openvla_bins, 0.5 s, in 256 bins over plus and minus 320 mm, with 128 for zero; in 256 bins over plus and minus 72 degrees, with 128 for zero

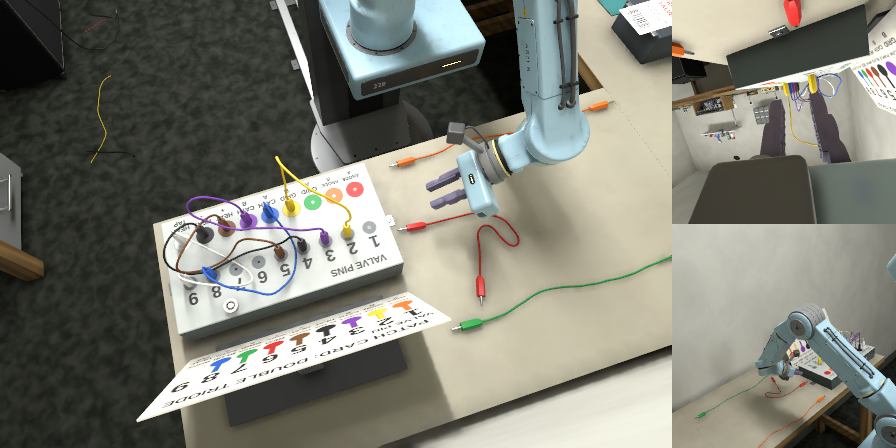R 168 -60 767, -78 36 51, 12 89 -45, 24. Camera 780, -7 -42 -91

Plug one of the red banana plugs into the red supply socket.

129 135 141 129 122 128 83
